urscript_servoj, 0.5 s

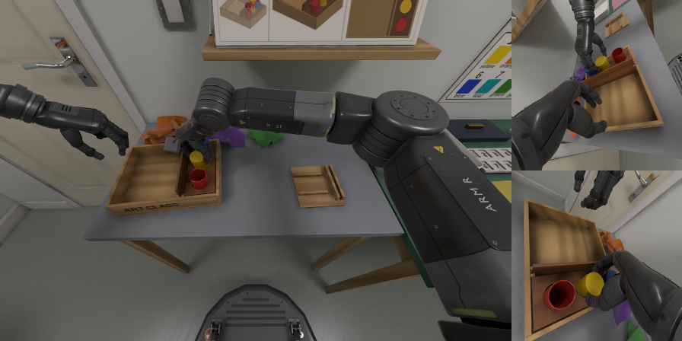R joints 103 3 -90 84 -107 57 -151, 512 169 94, 5 -1 -100, 54 84 2, 47, tips 14 14 124, 24 76 125, 7 77 125, -11 43 56, -22 42 51. L joints 96 76 -73 92 117 -79 -48, 478 374 142, 0 0 -100, -42 91 0, 35, tips 15 -22 124, 24 -71 125, 6 -72 125, -10 -40 66, -22 -39 59. Torso joints 177. Base. Head 0 42. Camera 162 3 470, 62 0 -79, 0 -100 0
servoj([1.7996, 0.0584, -1.5742, 1.4673, -1.8617, 0.9935, -2.6401]) # right
rq_move(129) # right
set_thumb([0.014, 0.014, 0.124]) # right
set_index([0.024, 0.076, 0.125]) # right
set_middle([0.007, 0.077, 0.125]) # right
set_ring([-0.011, 0.043, 0.056]) # right
set_little([-0.022, 0.042, 0.051]) # right
servoj([1.6773, 1.3234, -1.2670, 1.6107, 2.0438, -1.3725, -0.8443]) # left
rq_move(162) # left
set_thumb([0.015, -0.022, 0.124]) # left
set_index([0.024, -0.071, 0.125]) # left
set_middle([0.006, -0.072, 0.125]) # left
set_ring([-0.010, -0.040, 0.066]) # left
set_little([-0.022, -0.039, 0.059]) # left
set_torso([0.177])
set_base([0.000, 0.000, 0.0000])
set_head([-0.0010, 0.7323])

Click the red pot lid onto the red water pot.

rq_move(112) # right
set_thumb([0.015, 0.013, 0.124]) # right
set_index([0.024, 0.081, 0.125]) # right
set_middle([0.007, 0.081, 0.125]) # right
set_ring([-0.009, 0.039, 0.062]) # right
set_little([-0.021, 0.040, 0.057]) # right
set_thumb([0.015, -0.021, 0.124]) # left
set_little([-0.021, -0.040, 0.059]) # left
set_base([0.000, 0.000, 0.0002])
